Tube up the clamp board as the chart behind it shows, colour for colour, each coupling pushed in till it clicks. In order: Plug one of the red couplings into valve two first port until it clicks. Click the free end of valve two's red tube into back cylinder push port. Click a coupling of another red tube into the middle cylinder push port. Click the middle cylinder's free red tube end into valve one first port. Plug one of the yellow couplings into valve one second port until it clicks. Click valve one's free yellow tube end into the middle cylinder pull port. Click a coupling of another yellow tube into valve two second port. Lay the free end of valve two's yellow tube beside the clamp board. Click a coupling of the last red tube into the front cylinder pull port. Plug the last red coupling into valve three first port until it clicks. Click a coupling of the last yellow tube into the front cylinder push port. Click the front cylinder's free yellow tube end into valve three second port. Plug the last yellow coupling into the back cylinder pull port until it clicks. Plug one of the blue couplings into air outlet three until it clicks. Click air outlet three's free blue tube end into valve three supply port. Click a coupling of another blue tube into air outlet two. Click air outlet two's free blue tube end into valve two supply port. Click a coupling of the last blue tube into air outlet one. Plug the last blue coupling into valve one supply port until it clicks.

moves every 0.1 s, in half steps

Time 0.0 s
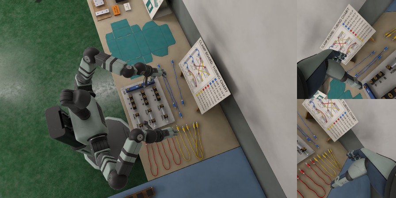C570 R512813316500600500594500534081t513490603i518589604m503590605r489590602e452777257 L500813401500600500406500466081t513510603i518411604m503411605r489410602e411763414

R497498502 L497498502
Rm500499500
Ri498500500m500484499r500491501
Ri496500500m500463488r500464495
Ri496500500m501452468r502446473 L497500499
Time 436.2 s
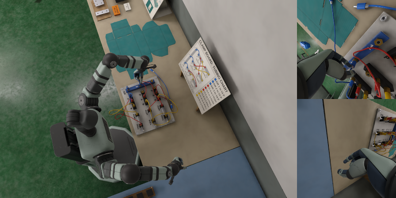C570 R540866276573566486458561567013t513522605i513558606m505536562r492534556e469768264 L468877426499567426555438444006t512479605i515457601m505463562r492466555e432789420

hold
Lt500499499
hold
Lt500499499
hold
L493528493
L490528492
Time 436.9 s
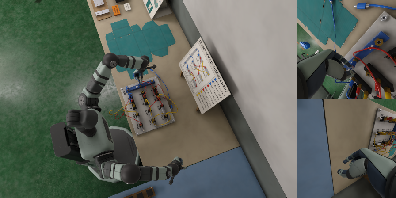C570 R540866276573566486458561567013t513522605i513558606m505536562r492534556e469768264 L467878426499567426555438444007t513478604i515455602m505463562r492466555e432788421

hold
hold
hold
L506498506498500501500
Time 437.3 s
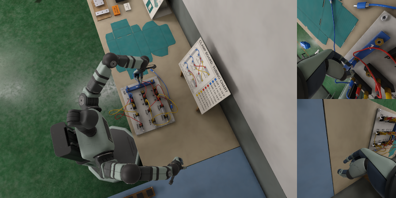C570 R540866277573566486458561567013t513522605i513558606m505536562r492534556e469768263 L468877426498567425555438444008t513478604i514451603m505463562r492466555e432788421

L519470521500498500500t500501501
L521448539508496497500i499479499
L517432551517492494500i500519501
L501442564534486490500i500528502
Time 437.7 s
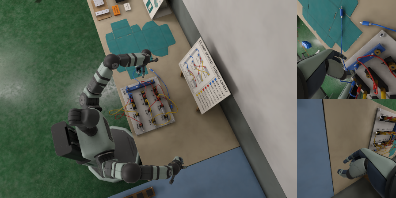C570 R540866277573566485458561567013t513522605i513558606m505536562r492534556e468767263 L472867436504573432556442441022t512479605i512425606m505463562r492466555e433785416

L490460576548478485500i500524500
L485480572552474485500
L489496560553476487500
L490506550555476486500
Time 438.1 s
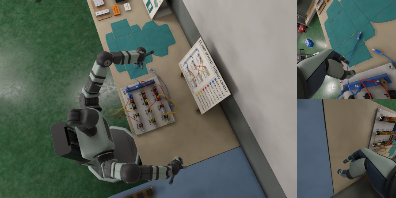C570 R540866277573566485458561567013t513522605i513558606m505536562r492534556e468767263 L470864452522592468563461433014t512479605i512442605m505463562r492466555e425779417

L490512543557474484500
L491520537557474484500
L491528534555476486500
L493540533555476486500
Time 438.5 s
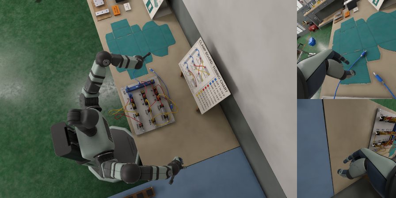C570 R540866277573566485458561567013t513522605i513558606m505536562r492534556e468767263 L469869462535593513573482434013t513479605i512442605m505463562r492466555e423779417

L494550530557474484500
L494564530554474484500
L494576530551478486500
L494578530540482488500
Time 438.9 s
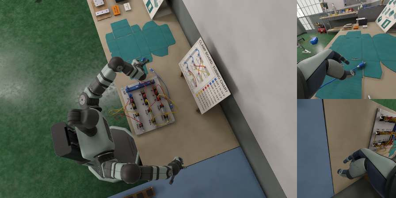C570 R540866277573566485458561567013t513522605i513558606m505536562r492534556e468767263 L468884470538576552583498444013t513479605i512442605m505463562r492466555e440792415

L495570525528488491500
L494556516514494496500
L494538506
L497520502
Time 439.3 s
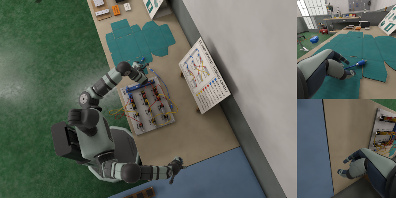C570 R540866277573566485458561567013t513522605i513558606m505536562r492534556e468767263 L468894473538570561585500447013t513479605i512442605m505463562r492466555e448806415

hold
hold
hold
hold
L505496516500498500500
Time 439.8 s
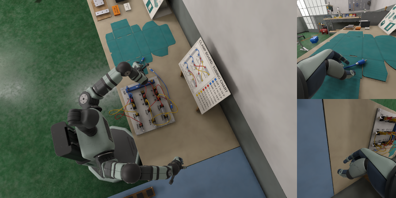C570 R540866277573566485458561567013t513522605i513558606m505536562r492534556e468767263 L468895474538570560585500447013t513479605i512442605m505463562r492466555e448807415

L513494535
L515498545498498501500
L514504543498498501500
L510512529
